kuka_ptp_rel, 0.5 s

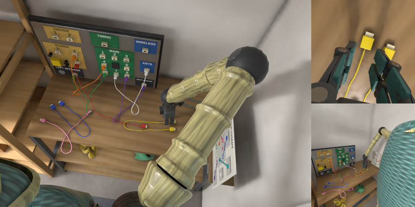R joints 120 47 7 110 -92 -33 145, 585 -497 805, -1 -11 -99, -100 8 0, 35. Torso joints 761. Camera 33 -214 1954, 49 -17 -85, -21 -98 8

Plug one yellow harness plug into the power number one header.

PTP_REL {A1 -3.31, A2 -1.09, A3 0.62, A4 -1.56, A5 -1.76, A6 1.79, A7 2.90}
